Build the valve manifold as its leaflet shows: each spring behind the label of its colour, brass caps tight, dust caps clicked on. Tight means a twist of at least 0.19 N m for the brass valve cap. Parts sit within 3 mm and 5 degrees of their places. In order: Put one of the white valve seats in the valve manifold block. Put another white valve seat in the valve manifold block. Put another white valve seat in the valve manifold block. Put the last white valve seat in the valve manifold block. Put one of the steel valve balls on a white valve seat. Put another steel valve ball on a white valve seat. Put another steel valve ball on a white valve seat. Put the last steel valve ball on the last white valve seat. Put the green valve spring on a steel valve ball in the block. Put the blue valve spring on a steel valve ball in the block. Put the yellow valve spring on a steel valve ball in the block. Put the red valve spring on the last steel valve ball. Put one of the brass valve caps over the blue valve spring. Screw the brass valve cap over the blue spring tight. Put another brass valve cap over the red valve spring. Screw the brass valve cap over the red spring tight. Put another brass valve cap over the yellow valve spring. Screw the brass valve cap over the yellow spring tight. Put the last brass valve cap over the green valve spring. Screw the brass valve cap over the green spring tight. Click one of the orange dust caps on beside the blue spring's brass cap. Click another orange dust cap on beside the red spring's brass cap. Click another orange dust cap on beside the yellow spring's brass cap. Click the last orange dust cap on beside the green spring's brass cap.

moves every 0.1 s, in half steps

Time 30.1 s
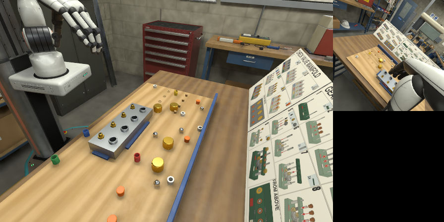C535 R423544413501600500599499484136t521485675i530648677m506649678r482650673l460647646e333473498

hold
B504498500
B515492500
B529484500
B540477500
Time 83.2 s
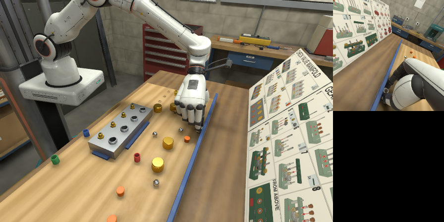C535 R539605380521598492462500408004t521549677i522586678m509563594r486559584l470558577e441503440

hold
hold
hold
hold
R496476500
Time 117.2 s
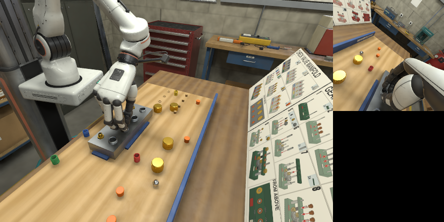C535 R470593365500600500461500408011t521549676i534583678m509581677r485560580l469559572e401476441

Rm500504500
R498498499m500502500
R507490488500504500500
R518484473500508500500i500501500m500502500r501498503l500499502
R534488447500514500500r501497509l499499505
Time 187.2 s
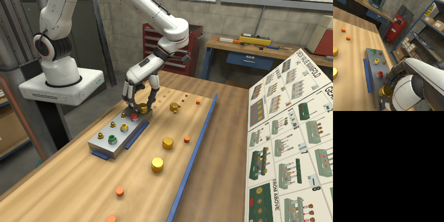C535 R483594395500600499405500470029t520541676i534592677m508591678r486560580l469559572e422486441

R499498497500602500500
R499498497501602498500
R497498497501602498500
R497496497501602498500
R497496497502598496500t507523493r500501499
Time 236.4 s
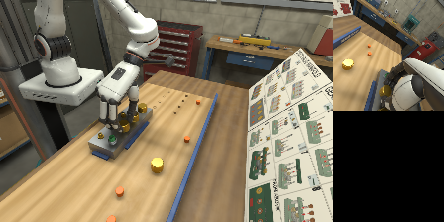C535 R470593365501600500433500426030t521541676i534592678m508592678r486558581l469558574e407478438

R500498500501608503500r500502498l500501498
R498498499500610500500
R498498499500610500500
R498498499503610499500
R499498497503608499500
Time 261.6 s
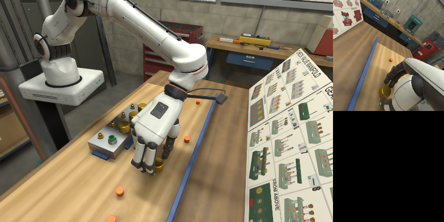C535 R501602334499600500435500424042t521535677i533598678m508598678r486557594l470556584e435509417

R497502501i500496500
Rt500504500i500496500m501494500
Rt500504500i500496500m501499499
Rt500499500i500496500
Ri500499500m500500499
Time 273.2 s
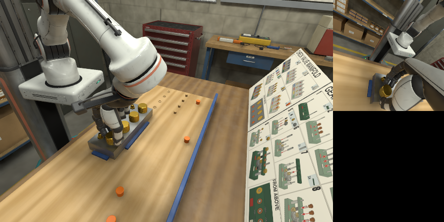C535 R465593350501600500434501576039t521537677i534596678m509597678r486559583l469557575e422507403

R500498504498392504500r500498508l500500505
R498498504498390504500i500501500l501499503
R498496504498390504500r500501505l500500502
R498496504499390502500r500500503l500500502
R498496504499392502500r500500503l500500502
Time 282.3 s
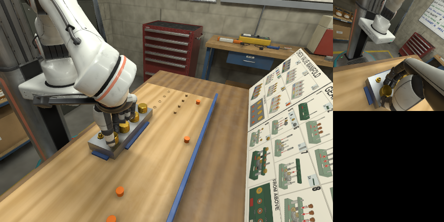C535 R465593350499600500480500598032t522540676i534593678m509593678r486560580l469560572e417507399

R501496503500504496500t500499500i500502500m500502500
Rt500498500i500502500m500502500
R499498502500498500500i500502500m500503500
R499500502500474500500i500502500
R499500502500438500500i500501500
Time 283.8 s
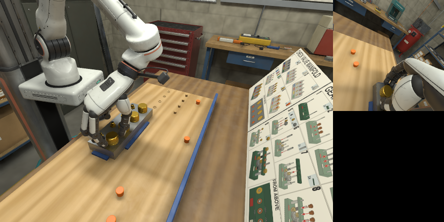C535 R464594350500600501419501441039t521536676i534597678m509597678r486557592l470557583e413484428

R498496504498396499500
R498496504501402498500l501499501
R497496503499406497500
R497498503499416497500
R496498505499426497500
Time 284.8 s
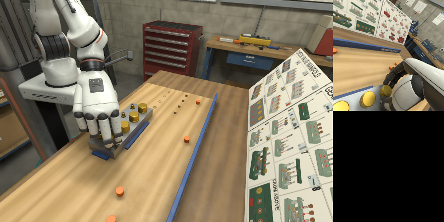C535 R464593350499600500534501406033t521539677i534593678m509593678r486557594l470555585e388472442

Rt501505499i499498499m500497499r500500498l500500499
Rt501511498i499495499m500495498r500500496l500500496
Rt501515496i499493498m500493497r500500496l501500496
R499500502500514500500r500500496l501501496
R499500502500540500500t501514496i499492498m499492497r500500496l501501496
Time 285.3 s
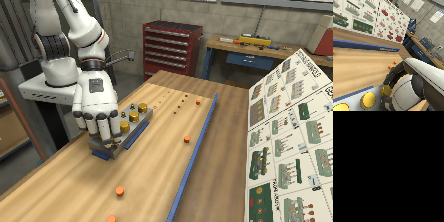C535 R464593350500600500526500403030t521541676i534592678m509592678r486557589l470556580e388472442

R502498501500558500500t501514497r500500496
R500498500499566502500r500501496l500501497
R500498500499578502500r500501496l500501497
R500498500499590502500
R500498500499598502500r500501496l500501497
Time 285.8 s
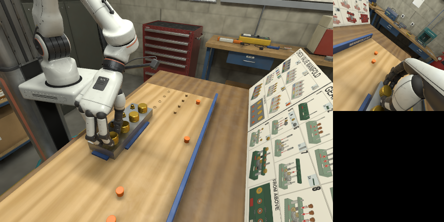C535 R464593350501600500455500411030t521540676i534591678m508591678r486558583l470558575e400476437

R502498501499602502500
R500498500501604503500
R500500500502606501500r499502498l500501499
R500500500502606501500
R500500500502610501500
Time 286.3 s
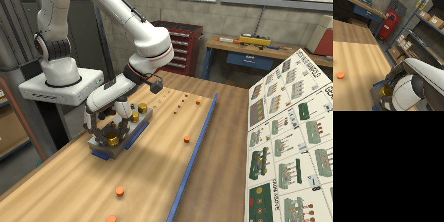C535 R464593351500600499402500478030t521541676i534591678m508592678r486560580l469559573e419491422

R500500500502610501500
R500500500503610499500
R500500500501608498500
R500500500501608498500
R499498502502602496500
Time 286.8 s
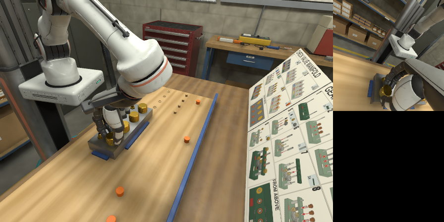C535 R465593350498600499438500579029t521541676i534592678m508592678r486560580l469559573e423507404

R497498501500594496500
R499498502500576496500t501509498i499495499m500496499
R499498502500546496500t500502500i500499500m500499500
R499498502502518496500t500499500i500501500m500501500
Rt500499500i500502500m500502500
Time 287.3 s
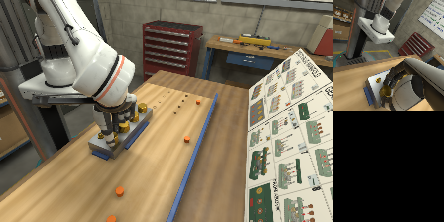C535 R464593350499600500480499598032t521539677i535593678m509593678r486560580l469559573e417507399

Rt500499500i500502500m500502500
R501498503499500497500t500498500i500503500m499503500
R501498503499486497500t500497500i500503500m499504500
R501500503501450498500m499505500
R501500503500420500500m500502500r500500501l500500501
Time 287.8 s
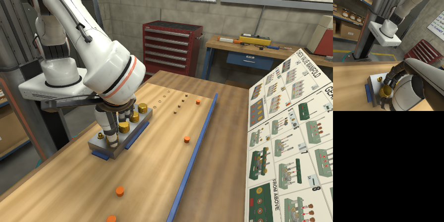C535 R465593350501600501457500590040t521536677i535597678m508598678r486560580l469559573e418507400

R500500504499402502500r500497504l500500504
R498498504499394502500t501500500i499500500m501499500r500498509l501497507
R498498504499392502500r500499506l501498504
R498496504498390504500r500500504l501498506
R498496504498390504500r500500503l501498504
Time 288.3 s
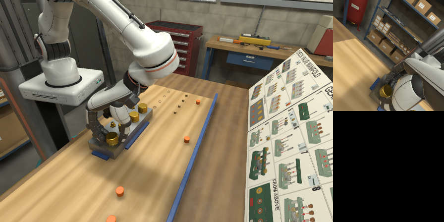C535 R465594350501600500403501524040t521536677i534597678m509597678r486558588l469557579e423499413

R498496504498392504500l501498504
R498496504499390502500r500500503l500500502
R498496504499390502500r500500503l500500502
R498496504497394501500r500500503
R498496504498394499500
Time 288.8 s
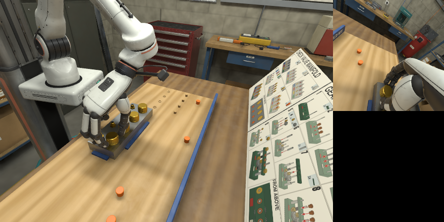C535 R464594350500600501428500431040t521536677i534597678m509597678r486557593l469555584e410482430

R498496504500398500500
R497496503500402500500
R497498503499410497500
R497498503499424497500
R497498503499432497500
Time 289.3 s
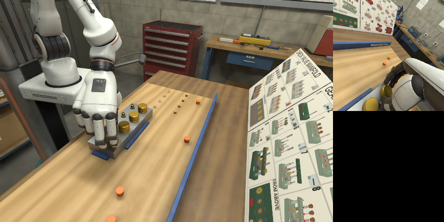C535 R464594350499600501506501400039t521536677i534597678m509597678r486557593l469555585e392473440

R497496501499442497500t500504500i500495500m500496500
R496496500499464497500t500505500i500494500m500495500
R498496499499486497500t500505500i500494500m500495500
Rt500501500i500498500m500499500
Rt500506499i499496499m500498499r500500499l501500499
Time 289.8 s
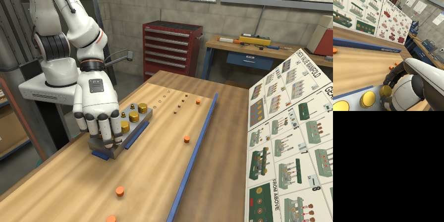C535 R464593350500600500534500406032t522539677i534592679m509593678r486557593l469555585e388472441

Rt501512497i499494498m500495498r500500496l501501496
Rt501516495i499492497m500493497
R499498502500508500500t501519494i499490497m500492497r500500496l501501496
R499498502500532500500t502523493i498488496m500490496r500500496l501501496
R500498500500554500500t502523493r500501496
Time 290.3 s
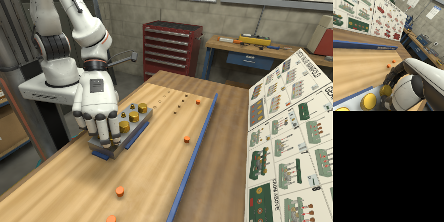C535 R464594350500600501519501402029t521542676i534591678m509592677r486557587l470557578e389472441

R500498500498564499500t502524493i498487496m499489496r500501496l500501497
R500498500499578502500r500501496l500501497
R500498500499590502500t503524493r500501496l500501497
R500498500499598502500r499501496l500501497
R500496500499602502500
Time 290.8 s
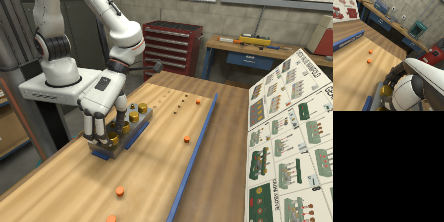C535 R464594351501600499450500413029t521541676i534591678m508592677r486559582l470558574e403478435

R500496500501602503500r499502498l500501498
R500498500502604501500
R500496500502602501500
R500496500502602501500
R500498500502602501500
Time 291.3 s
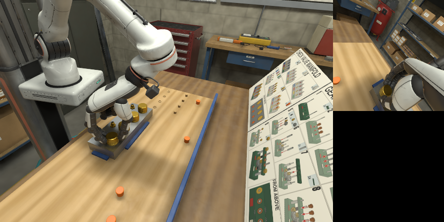C535 R465594351500600499400500501029t521542676i534591678m508592677r485560580l469559572e421493419

R498496499501604498500
R498496499501602498500
R499496502501600498500
R499496502501602498500
R499496502502600496500t507523493m500488496r500501499
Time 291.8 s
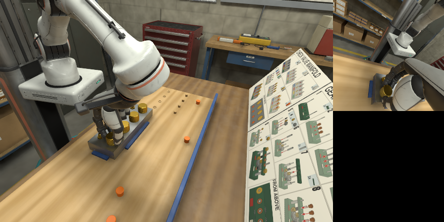C535 R465594350498600499435500576028t517542676i535590678m509593678r485560580l469559572e423508403

R500496504502566496500t510523494
R499496502500526496500
Rt513523493
hold
R499496502t514526492i496485496m499488495
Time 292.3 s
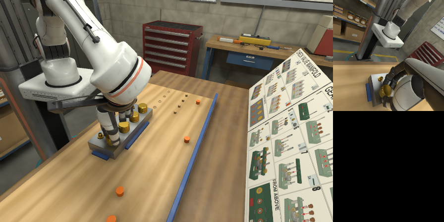C535 R465593350500600500460500592028t516543676i535591678m509592678r486561579l469559572e419508400

R499496502500510500500t514528491i496484495m499487495
R499496502500524500500
R497496501498530499500i496483495
R496496500499528497500
R497496501499520497500t515528491
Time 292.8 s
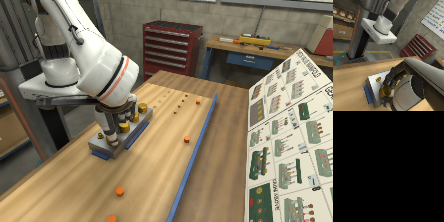C535 R465593350500600500477499597027t515543676i535591678m509591677r486561579l469559572e417507399

Rt517529491
hold
Rt519529490
Rt514524493i496486496m499491496
R499498502500496500500t506509499i498495499m500496499
R499498502500488500500t500499500i500501500m500501500
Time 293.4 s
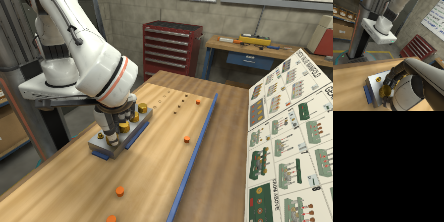C535 R465593350500600501474499596029t516542676i535592678m509591677r486561579l469559572e417507399

R499498502497486501500
R497498501497488501500t499499500i500501500m500502500
R497498501500492500500t499498500i500501500m500502500
R497496501500494500500t500495500i500504500m500505500r500499501l500499501
R500482504500486500500t503496500i499504499m500505500r500498506l501498505
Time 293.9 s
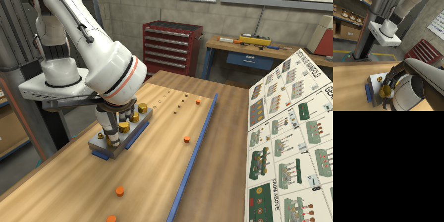C535 R465593350500600500465500594035t515539676i535595679m509595677r486561580l469559572e419507400

R505464509500474500500t506504500i499495499m500499500r500497514l501496512
R516462518500452500500i499494500m500496501
R529474530499432502500i499496500r500499508l501499507
R536488537499424502500i500498500m500496500
R539496541501422503500t501503499i500498499m500498499r500500499l501500500
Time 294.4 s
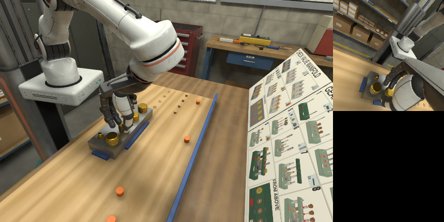C535 R470587355501600500425501567028t521542676i534592678m509592678r486557594l470555585e424505408

R539498541500422504500t501499500i500499500m500498500r500499500
R537498540498422504500t501501500i500499500m500498500r500500499
R539496541499420502500t501506499i499497500m500496499r500501497l500501497
R539496541500422500500t500499501i500500501m500499500r500500501l500500501
R538498538500424500500t500498501i500501500m500501500l500500501
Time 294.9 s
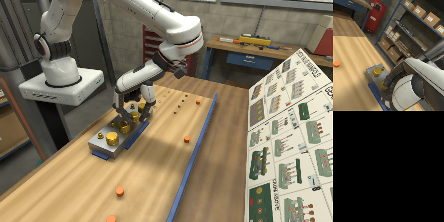C535 R481587366500600501400500499021t522546676i533589678m509588677r486557592l470556583e428497423

R538498538500422500500r500500502
R537498540498422499500
R539496541498420499500
R539496541500422500500
R539498541501424498500
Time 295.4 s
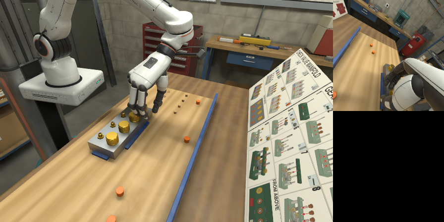C535 R492587377499600500432499427026t522543677i534590678m509590678r486557594l470555584e422487437

R542498544501442498500
R548496551499464497500
R562498559499484497500
R574498571
R578500577
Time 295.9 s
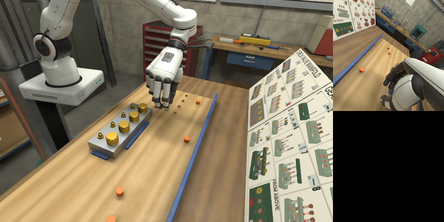C535 R509586393499600500451499413026t522543677i534590678m509590678r486557594l470555584e424487445

R580500578
R580500576501500498500
R580500576
R577500575
R577500575
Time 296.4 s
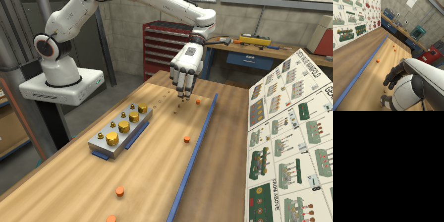C535 R530587414499600499451499413026t522543677i534590678m509590678r486557594l470555584e440500452

R576500572
R573502569
R557510555
R537520536
R518516514
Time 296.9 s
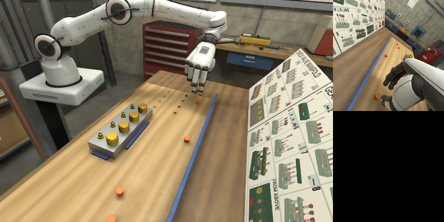C535 R545589429499600500451499413026t522543677i534590678m509590678r486557594l470555584e453520458

R506506502
hold
hold
hold
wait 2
R497498497
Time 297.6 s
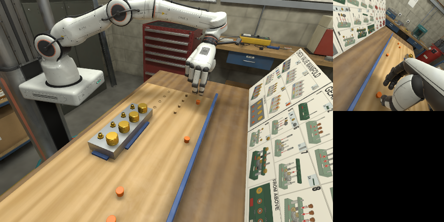C535 R546590429500600500452500413026t522543677i534590678m509590678r486557594l470555584e454521458

hold
hold
R496498498
hold
R496504498
R498524499
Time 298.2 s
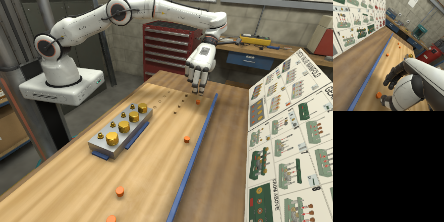C535 R546590429500600500452500412026t522543677i534590678m509590678r486557594l470555584e454520458

R498544499
R496554498
R496548498
R498534499
R498518499t500505500i500497500m500497500
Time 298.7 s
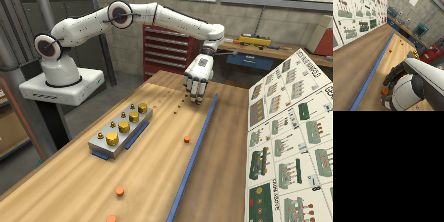C535 R545602429500600500452500413026t522543677i534590678m509590678r486557594l470555584e455523458

R498508499t500506500i500496500m500496500
Ri500496500m500496500
Rt500505500i500496500m500496500
R496498498t500504500i500496500m500496500
Rt499502500i500496500m500495500
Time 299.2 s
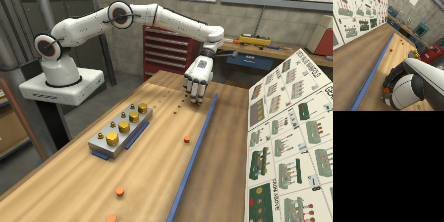C535 R546604429500600500452500413014t522549677i534585678m509585678r486557594l470555584e455523458

Rt499499500i500495500m500501500
Rt500509497i499498499m500497498r500500499l500500499
Rt502520493i499494497m499493496r500500496l501501497
Rt503525491i498492496m499489495l501501496
Rt502519494i498492497m499491496r500500496l501501496
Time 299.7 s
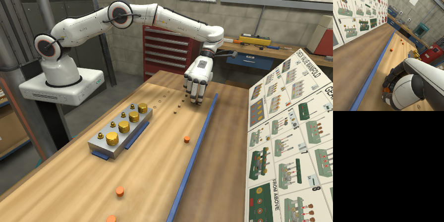C535 R545604429500600500452500413010t522552676i534583677m509584677r486557591l470556582e455523458

R498492499t502518494m500490496r500500496l501501496
R496472498t502519494i498491497r500500496
R487450494r500501496l500501497
R464434487500498500500t502520493m499489496r500501496l500501497
R440432478t502521493i498490497r500501496l500501497
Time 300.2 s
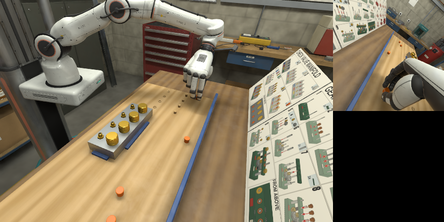C535 R544597428500600500452500412010t522552676i533583677m509584678r486558585l470558577e451515458

R421448470t503524491i498489496m499488494r499501496l500501497
R410466466t503525491i498488496m500487494l500501497
R403478462499500502500r499502498
R400484463499498502500m500488495r500502498
R400490463i497487495
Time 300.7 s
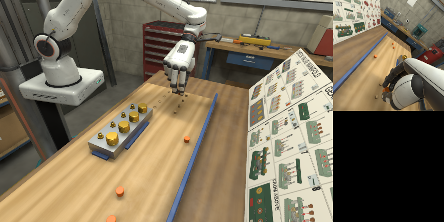C535 R522587419501600500453501412009t522553676i534583678m509583677r486559580l469559573e431491454

R401494462
R399498461
R400498463
R400498463501500503500
R400498463501498503500
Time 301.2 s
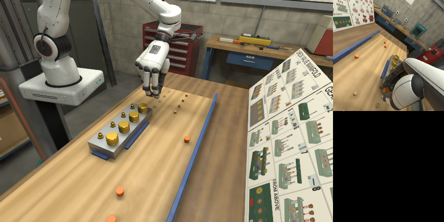C535 R493586408501600501454501411009t522553676i534583678m508583677r486560580l469559572e410478452

R401500462
R410502466
R429506474
R453506482
R478504490
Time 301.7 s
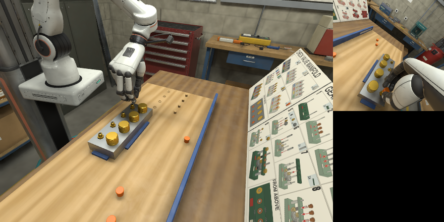C535 R472587400501600501455501411009t522553676i534583678m508583677r486560580l469559572e394472452

hold
hold
hold
hold
hold
hold
